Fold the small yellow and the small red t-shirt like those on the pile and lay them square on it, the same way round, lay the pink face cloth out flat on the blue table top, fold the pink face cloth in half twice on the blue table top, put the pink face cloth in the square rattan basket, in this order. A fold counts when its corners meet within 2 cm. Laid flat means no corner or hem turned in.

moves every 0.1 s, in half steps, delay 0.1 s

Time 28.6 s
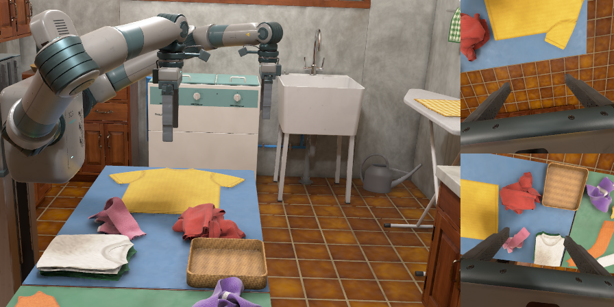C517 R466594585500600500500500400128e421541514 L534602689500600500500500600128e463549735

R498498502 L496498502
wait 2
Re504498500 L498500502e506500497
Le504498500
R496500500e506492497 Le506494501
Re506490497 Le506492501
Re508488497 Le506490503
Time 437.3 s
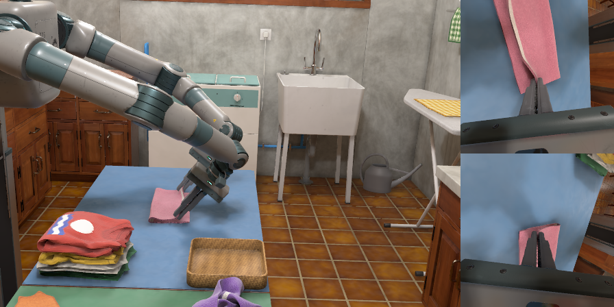C517 R465671628437578505422437503004e452574578 L462671682437577494422437503003e447583737

R500466498 L500468500
R500466498 L500468500
R500472500 L500472500
R502486500 L502486500
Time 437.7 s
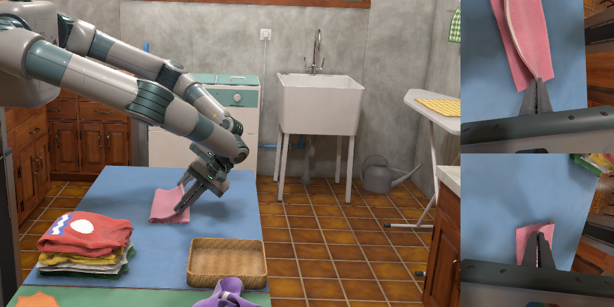C517 R466667627437578505422437503004e452571576 L463667682437578494422437503003e448580739

R504502502 L504502500
R504516502 L504516500
R504526502 L504526500
R504526500 L504526502
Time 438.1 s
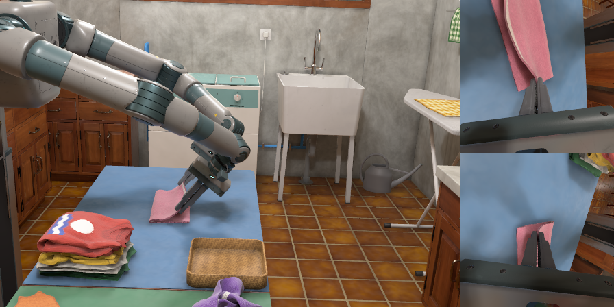C517 R467667628437577505423437503004e452571576 L463667682437577494423437503003e448580738

R502524498 L504524502
R502516498 L502516500
R500510500 L500510498
hold
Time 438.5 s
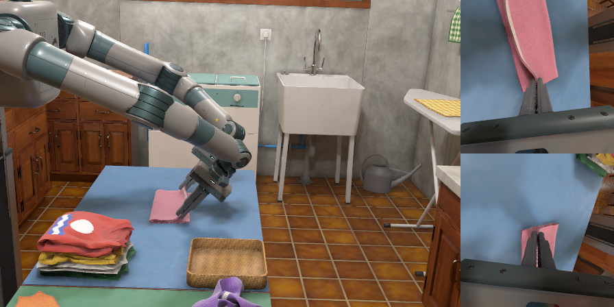C517 R468671628437577505423437503004e452574579 L464671682437577494423437503003e448582736

R498502500 L498502500
hold
hold
hold
R494496499 L496494500
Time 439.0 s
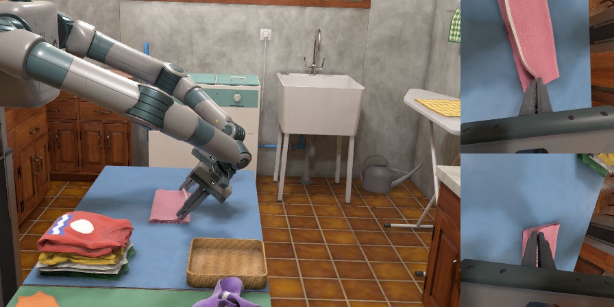C517 R468671628437578505423437503004e452575580 L464672682437577494422437503003e448583735

R490492499500500500509 L492492501500500500510
R488490499 L488490499e502490504
R488488501500500500509e502490498 L486488499500500500508
R488488501 L486488499
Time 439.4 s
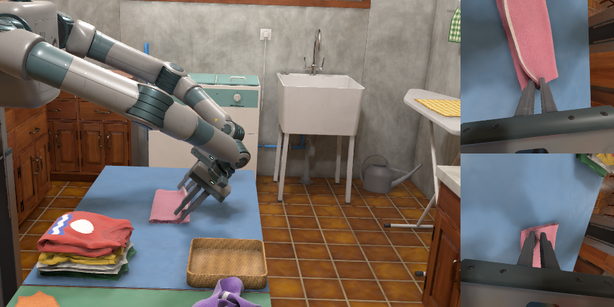C517 R467671628437577505423437503022e452574579 L464671682437577494422437503021e448582736

R488488499500500500509 L488488501500500500509
R494490499 L494490501
R502492500 L504492500
R516492500 L516492498
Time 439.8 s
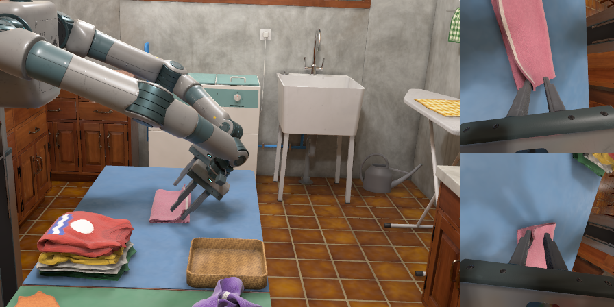C517 R466669628437578505422437503030e452572577 L462669682437577494422437503030e448580738

R528490499 L528490499
R536488498 L536486500
R536486500 L536486500
R530488499 L530488501
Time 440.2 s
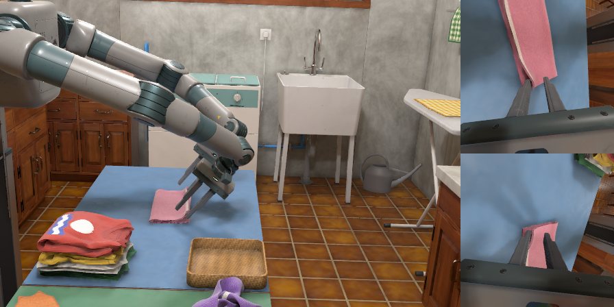C517 R470668628437577505423437503030e452573580 L467668682437577494423437503030e449580735

R520490500500500498500 L522490500
R508488501499500494500 L512488501502500496500
R500482502499500490503 L504484502501500490503
R490468505500500480500 L500474504500500482500
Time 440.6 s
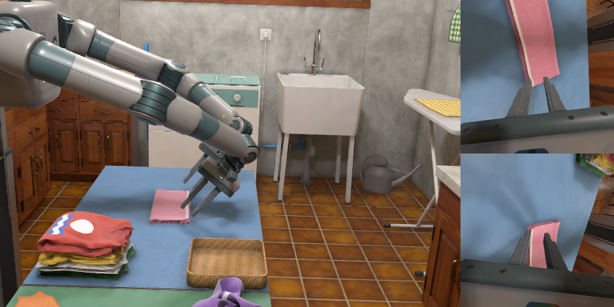C517 R474667628438578505422438503030e453573584 L471667682437578494422437503031e450579732

R481458508501498472505 L499462506500500476500
R471452513503492468500 L499456506503494472500
R465456516507482467500 L499456506505488471500
R460466520509472471500 L498468504510478477500
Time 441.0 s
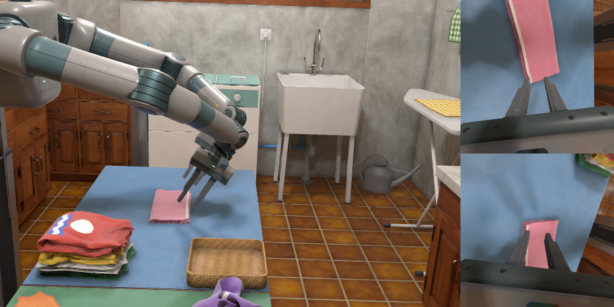C517 R471661629450586504414450501035e454563573 L471661683448585495415448501033e450573741

R460476522510464475503e504458483 L500478502513468485503
R458486524510458479500e503464494 L502488500515462488500
R460490524510456479500 L502492502515460490500
R458492524512454479500 L502494502515458490500
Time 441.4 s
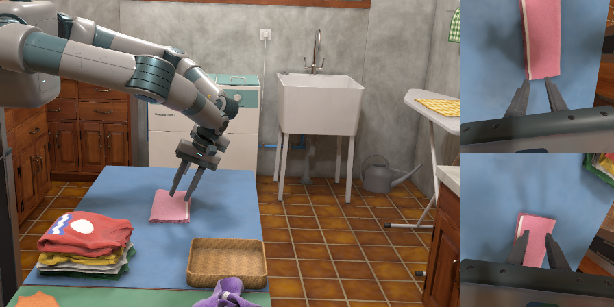C517 R465658633462593500409463481038e454555567 L472658683458590493411457483036e449569749

R460490526512454479500 L500494502515458492500
R458490524510454479500 L502494500515458492500
R460490524510454479504 L502496502515458492503
R460492526510454479500 L504496500515458490500
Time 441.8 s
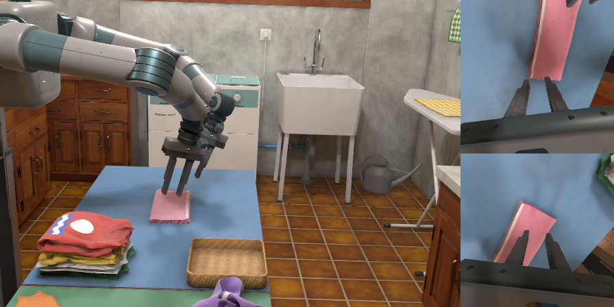C517 R459656637474597497413476457038e455550567 L472658684463593492416463460038e448567753

R460492526510454479500 L502496502515458490500
R461490528510456479500 L502494502515458490500
R461490528510456479500 L502494502515458492500
R463492532508454481500 L502494502517458492500
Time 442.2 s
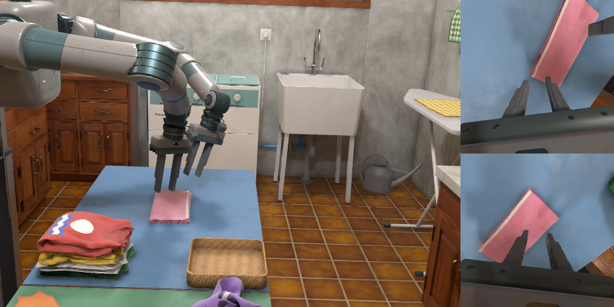C517 R454655641487599497424488436042e455547569 L473657684470595492426472439039e447565755

R467496535507452485503e508490537 L502496502517458492503
R472498541501452490500 L502496502517458490500
R477502547497450492500 L502494504515458490500
R479504548493450493500 L502494504515460490500
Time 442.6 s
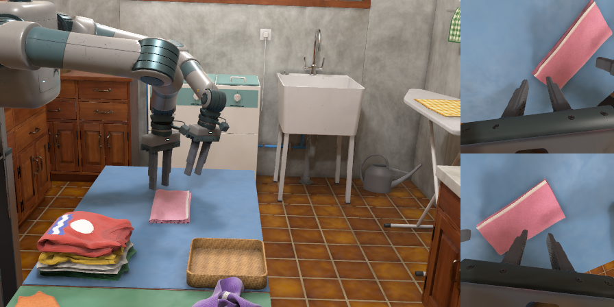C517 R449655647495600498443496418045e457545574 L473657684476597495441481421042e447563756

R481504550493450493500 L502494504515460492500e507486491
R483504552493450495500 L500496502515458492500
R483504552493450495500 L500498498513458491503
R483506554491450495500 L497500492505458489500
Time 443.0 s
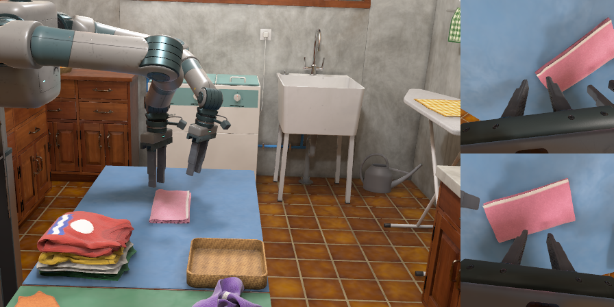C517 R446656655500600493467494406045e458545586 L474656685481598498460490409042e448561756

R484506558491450495500 L495504488499458488500
R489510571493460495500 L493506487495458488500
R492512585496470496500 L490508485493458489500
R499514593498482496500 L490510485493464489500
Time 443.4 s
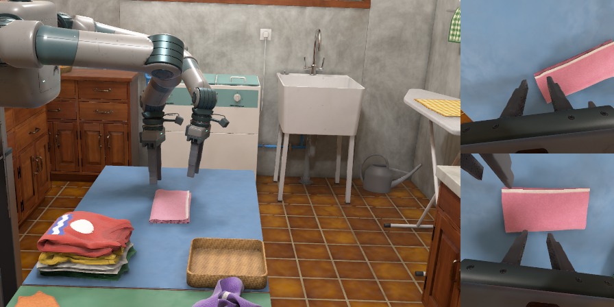C517 R444657665505599490491490401045e458545600 L474657684488599494481492402045e446561758

R501514588 L488512483493470491500
R501512570e487518566 L484512485
R501508550 L485512487
R501504528 L487508491
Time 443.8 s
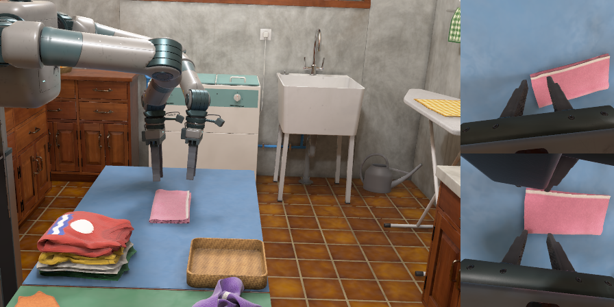C517 R445660678506599489497489401045e456549613 L472659681493599490496489401045e444563761

R499502512502500500500
hold
hold
hold
hold
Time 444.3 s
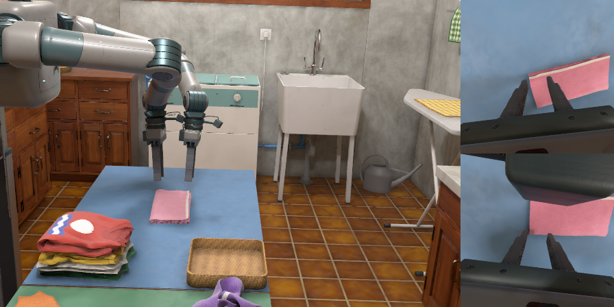C517 R445660681506599490497490401045e455549617 L471660681494599489497489401045e444564761

hold
R500498498
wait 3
R498502496 L498504498
R498510496 L496512498
R496522498502500500500 L494524501502500500500
R496536498 L492536501
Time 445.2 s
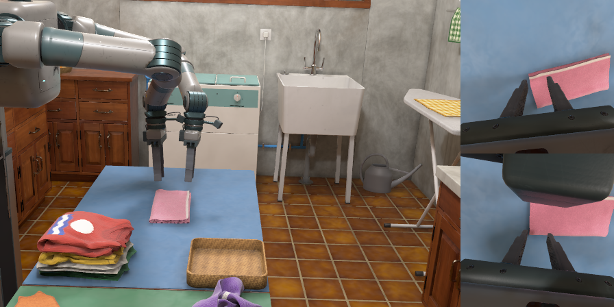C517 R445661680506599490497490401045e455550616 L471661681494599489497489401045e444565761

R494548499504500500500 L490548501504500500500
R494556499e493560491 L490556503
R496556498e492568483 L490556503
R498548498502500500500e491564487 L494548501e501524486
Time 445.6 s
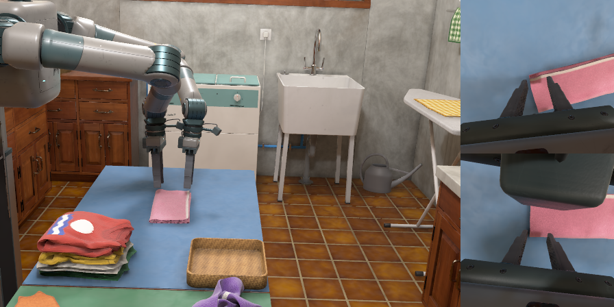C517 R445668680506599491497491400045e454555616 L470668681493599491497491400045e444569760

R498536498e493546489 L496534498
R496524498 L496522498
R498512498 L496512498
hold
